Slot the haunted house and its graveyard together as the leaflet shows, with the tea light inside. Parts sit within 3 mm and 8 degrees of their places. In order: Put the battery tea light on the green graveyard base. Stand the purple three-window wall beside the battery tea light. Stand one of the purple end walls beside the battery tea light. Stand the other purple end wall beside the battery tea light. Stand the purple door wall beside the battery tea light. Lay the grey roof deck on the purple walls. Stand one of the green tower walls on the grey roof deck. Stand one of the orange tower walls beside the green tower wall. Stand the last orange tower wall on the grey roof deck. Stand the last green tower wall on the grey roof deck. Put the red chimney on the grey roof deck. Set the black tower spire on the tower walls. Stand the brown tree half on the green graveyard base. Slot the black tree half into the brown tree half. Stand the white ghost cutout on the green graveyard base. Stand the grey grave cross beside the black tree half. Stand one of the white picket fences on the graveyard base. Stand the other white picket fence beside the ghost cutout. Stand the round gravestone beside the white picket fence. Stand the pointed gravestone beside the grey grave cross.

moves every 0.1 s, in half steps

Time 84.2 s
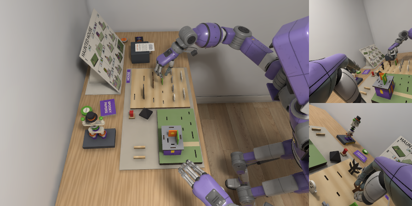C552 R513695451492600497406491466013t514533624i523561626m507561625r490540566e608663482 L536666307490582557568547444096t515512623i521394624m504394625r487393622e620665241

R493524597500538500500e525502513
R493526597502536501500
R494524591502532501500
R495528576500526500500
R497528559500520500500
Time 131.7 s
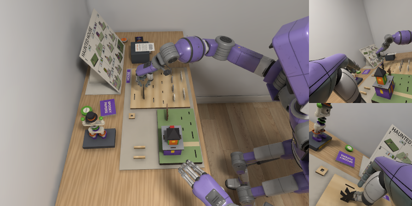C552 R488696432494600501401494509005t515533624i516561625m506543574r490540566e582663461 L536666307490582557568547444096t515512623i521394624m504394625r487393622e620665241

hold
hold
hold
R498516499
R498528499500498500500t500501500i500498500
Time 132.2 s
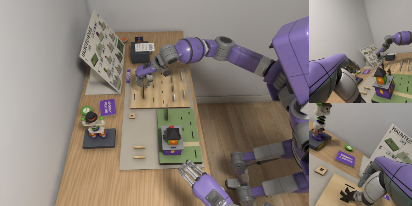C552 R488697432494600501401494509005t515533624i516561625m506543574r490540566e582664461 L536666307490582557568547444096t515512623i521394624m504394625r487393622e620665241

R500530500t500504500i501496500
R500520500i501496500
Rt500504500i501495500
Rt500503500i500496500
Rt500503500i500495500
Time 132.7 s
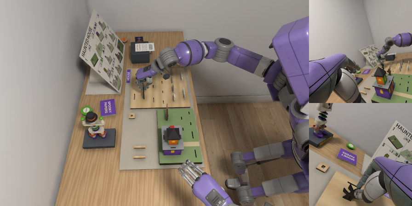C552 R487701432494600501401494508000t515537624i516555626m506543574r490540566e582666462 L536666307490582557568547444096t515512623i521394624m504394625r487393622e620665241

Rt500504500i500495500
Rt500502500i500497499
Rt500506498i501493497m500500497r500501498
R500502500t501507497i501494497r500500497
Rt501512497i501493498m500500497r500500497
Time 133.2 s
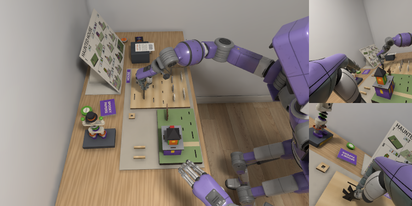C552 R487701432494600501401494508000t515536625i517551625m506543572r490540563e582666462 L536666307490582557568547444096t515512623i521394624m504394625r487393622e620665241

Rt501511497m500500497r500500497
Rm500500497r500500497
hold
R500498500t501510497m500500497r500501497
R501480498500496500500
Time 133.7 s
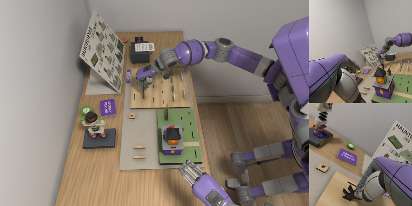C552 R488701432494600501401494508000t515538625i516552626m507544567r490541559e582666462 L536666307490582557568547444096t515512623i521394624m504394625r487393622e620665241

R502458496500488500500e500480500
R507448490500476500500m500501498r500501499e506472505
R514450485500468500500e506482505
R517456480500464500500e504490505
R519462476498460499500e504488505
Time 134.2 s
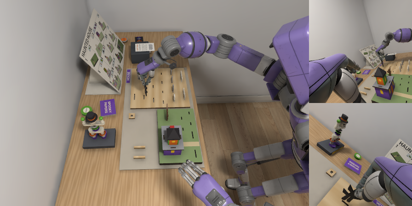C552 R490689428494600499402494483000t515538625i516552626m507545565r490542558e583661462 L536666307490582557568547444096t515512623i521394624m504394625r487393622e620665241

R523474473498460499500
R524470472500462500500
R524476472500462500500
R522478471500462500500
R522482471498462499500
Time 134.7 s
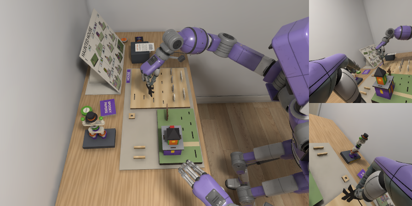C552 R497682421494600497414494450000t515538625i516552626m507545565r490542557e584660463 L536666307490582557568547444096t515512623i521394624m504394625r487393622e620666241

R524484470499460497500
R524484472500462500500
R524486470500462500500
R525486468500462500500
R525488468501462498500
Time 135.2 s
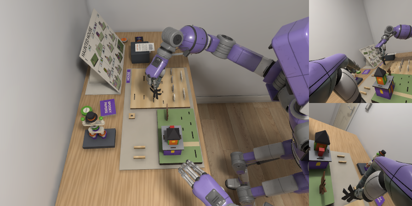C552 R502678413495600496434494425000t515538625i516552626m507545565r490542557e582660460 L536666307490582557568547444096t515512623i521394624m504394625r487393622e620666241

R525488468501462498500
R524488467498462499500e489490483
R526490466498460499500
R530492464500460500500
R531496462501462498500
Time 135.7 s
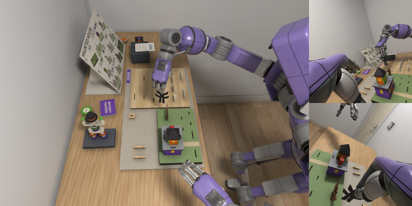C552 R510675404497600494468494406000t515538625i516552626m507545565r490542557e579659456 L536666307490582557568547444096t515512623i521394624m504394625r487393622e620666241

R530500459501462498500
R527510465500466500500
R524516472500472500500
R513510484500484500500
R505504494t502510497
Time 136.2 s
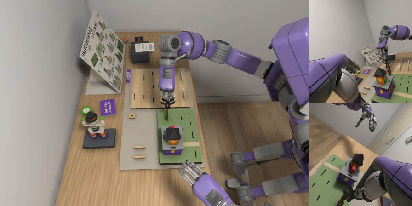C552 R516677396499600494491494401000t515538625i516552626m507545565r490542557e576661452 L536666307490582557568547444096t515512623i521394624m504394625r487393622e620666241

hold
hold
hold
R500502500499500497500
R500506500
R500508500
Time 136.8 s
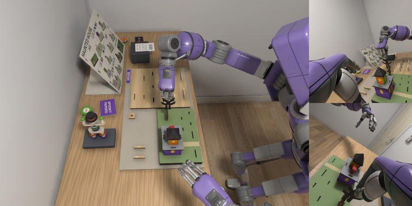C552 R516678396500600494491494401000t515538625i516552626m507545565r490542557e576661451 L536666307490582557568547444096t515512623i521394624m504394625r487393622e620666241

R500506500500502500500
R500504500
R500504500
R500506500
R500506500
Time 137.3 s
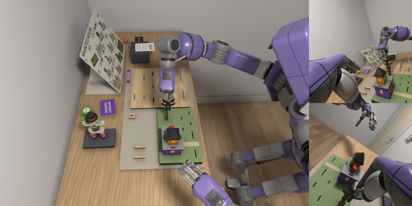C552 R516680396500600494490494401000t515538625i516552626m507545565r490542557e576662452 L536666307490582557568547444096t515512623i521394624m504394625r487393622e620666241

R500508500
R500510500
R500512500
R500512500
R500512500
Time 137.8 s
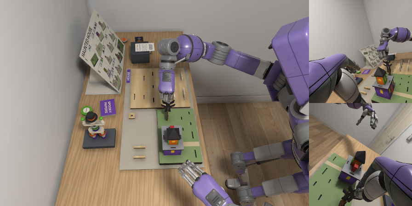C552 R516682396500600494490494401000t515538625i516552626m507545565r490542557e576664452 L536666307490582557568547444096t515512623i521394624m504394625r487393622e620666241

R500512500
R500512500
R500512500
R500512500
R500512500
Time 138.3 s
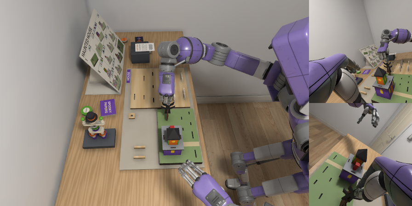C552 R516685396500600494490494401000t515538625i516552626m507545565r490542557e576665453 L536666307490582557568547444096t515512623i521394624m504394625r487393622e620666241

R500512500
R500510500
R500510500
R500512500
R500512500
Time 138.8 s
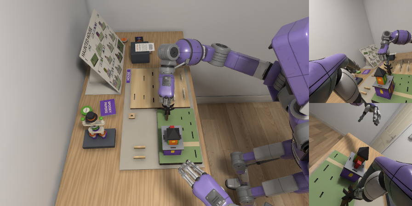C552 R516688396500600494490494401000t515538625i516552626m507545565r490542557e577667454 L536666307490582557568547444096t515512623i521394624m504394625r487393622e620666241

R500512500
R500512500e503500504
R500512500
R500510500
R500512500
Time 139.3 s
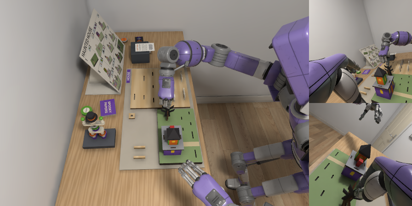C552 R516692396500600494490494401000t515538625i516552626m507545565r490542557e577668454 L536666307490582557568547444096t515512623i521394624m504394625r487393622e620666241

R500510500
R500512500
R500512500
R500512500
R500512500
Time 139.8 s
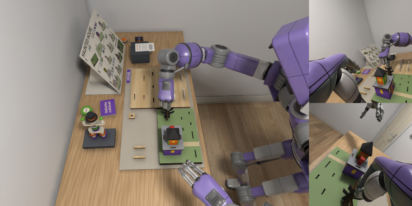C552 R516695396500600494490494401000t515538625i516552626m507545565r490542557e578670455 L536666307490582557568547444096t515512623i521394624m504394625r487393622e620666241

R500510500
R500508500
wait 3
Rt502507498i501496499
Rt500502500i500499500
Rt500499500i500501500
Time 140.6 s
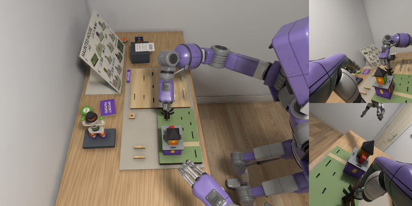C552 R516696396500600494490494401000t515538625i517553626m507545565r490542557e578671455 L536666307490582557568547444096t515512623i521394624m504394625r487393622e620666241

Rt500498500i500501500
Rt500498499i500502500
Rt500498499i499504500
Rt500495500i498512500m500500502r500499502
Rt500495500i498514499m500499505r500499505
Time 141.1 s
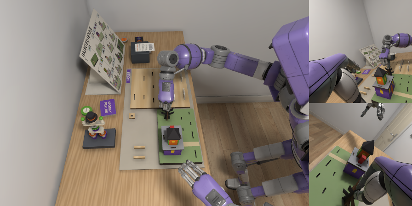C552 R516696396500600494490494401002t515533625i516554626m507544565r490542558e578671455 L536666307490582557568547444096t515512623i521394624m504394625r487393622e620666241

Rt500498500i499509499m500500506r500499506
Rt500502500i500502500m500501504r500499505
R500496500m500500502r500499503
R500484500m500500502r500499502
R500472500
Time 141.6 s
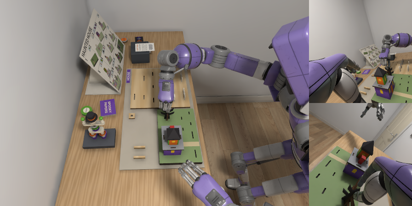C552 R516695396500600494490494401006t515532625i516562626m507544572r490540565e578670455 L536666307490582557568547444096t515512623i521394624m504394625r487393622e620666241

R500468500i500499500m500500502r500500501
R500472500
R500484500
Rm500499501
hold
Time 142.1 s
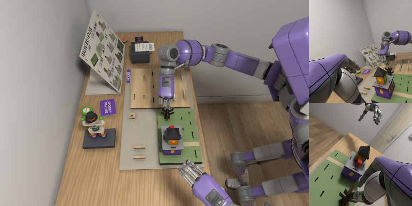C552 R516690396500600494490494401005t515532625i516561626m507543574r490540566e577667454 L536666307490582557568547444096t515512623i521394624m504394625r487393622e620666241

hold
Ri500501500
Rt500494501i500509502m499500507
Rt500479503i500523503m498504524
Rt500465500i503533500m497534545
Rt500464497i506531497m501559541
Rt500475496i505523496m501555523
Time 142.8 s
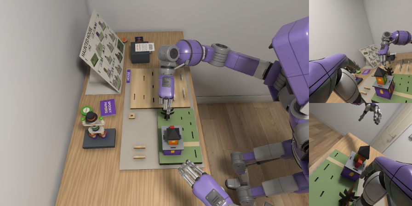C552 R516690396500600494490494401069t515500626i519594627m505574621r490540566e577667454 L536666307490582557568547444096t515512623i521394624m504394625r487393622e620666241

Ri505512497m501529504
Rm501511500
Rm500504500
R501498503500502500500t500508501i500493501m500496500
R505490512500514500500t500514501i500487501m500489499
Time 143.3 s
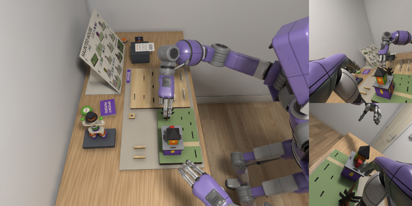C552 R516689397500600494489494401096t515490623i524604624m506604626r490540566e577667454 L536666307490582557568547444096t515512623i521394624m504394625r487393622e620666241

R509484522498528499500t500516501i500485501m500489500
R511490531496534498500t500514500i500487500m500488500e533498546
R511500535496536498500t500514500i500487500m500488500e536500548
R509506534498538499500t500514500i500488500m500488500e539502547
R510508530498536499500t500513500i500488500m500488500e537502542
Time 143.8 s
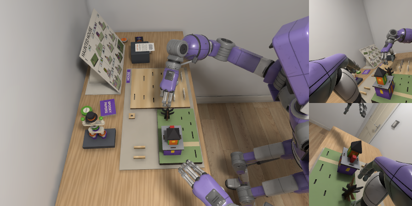C552 R519688404499600492461493408054t515514624i523581625m506584625r490540566e585667465 L536666307490582557568547444096t515512623i521394624m504394625r487393622e620665241

R510510530496536498500t500510500i500488500m500488500
R510510530496536498500t500509500i500488500m500488500
R510512528499536497500t500508500i500488500m500488500
R510512525499536497500t500509500i500495500m500489500
R509512527496536498500t500503500i500496500m500495500
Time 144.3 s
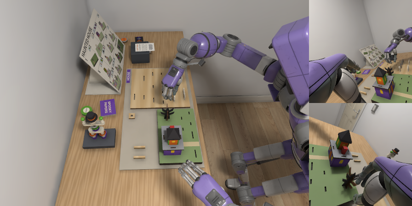C552 R521691411498600491433492427021t515529624i523563625m506565626r490540566e595668474 L536666307490582557568547444096t515512623i521394624m504394625r487393622e620666241

R509512527496536498500t500503500m500496500
R509514527499536497500t500501499i500497499m500498499
R508514524499536497500t501506499i500496499m500496499r500500497
R508516524498536499500t501500500i500499500m500499500r500501500
R510516525498536499500t500503500i500499500m500498500r500500499
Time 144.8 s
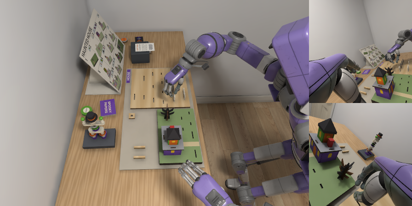C552 R523694418496599490412492453011t516534624i524559625m506560625r490540564e602669479 L536666307490582557568547444096t515512623i521394624m504394625r487393622e620666241

R510518528498536499500t499499501i500502501m500501501r500500502
R510518525496536498500m500501500e521496511
R510520525497536496500e520498510
R509524527499536497500e516500508
R509530522499534497500e512504506
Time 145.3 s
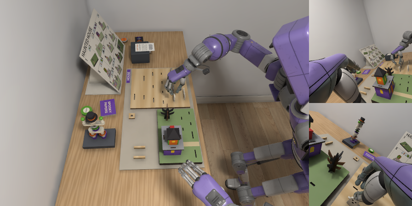C552 R526700425495599489402493484014t515532625i524561626m506561625r490540566e608669483 L536666307490582557568547444096t515512623i521394624m504394625r487393622e620665241

R505526516498530499500
R503516508
R501506503500506500500
hold
R500500500
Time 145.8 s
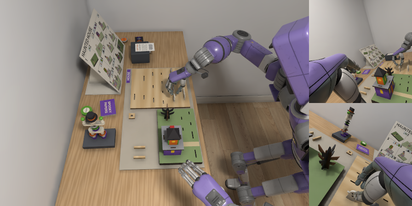C552 R526703427494599489400493498014t515532625i524561626m506561625r490540566e610670483 L536666307490582557568547444096t515512623i521394624m504394625r487393622e620665241

R500504500
R500520500501498498500
R500534500t500504500i500496500m500497500
R500532500t500506500i500494500m500496500
R502520501i500494499m500495500
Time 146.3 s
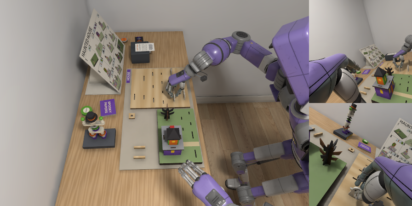C552 R526708427495599490400494497010t515534625i524559626m506560625r490540566e610671483 L536666307490582557568547444096t515512623i521394624m504394625r487393622e620665241

Rt500506499i500493499m500495500
R500502500t500505500i500494500m500495500
Rt500501500i500499500m500495500
Rt501505498i499499499m500499499r500500499
Rt501510496i499497498m500498498r500500497
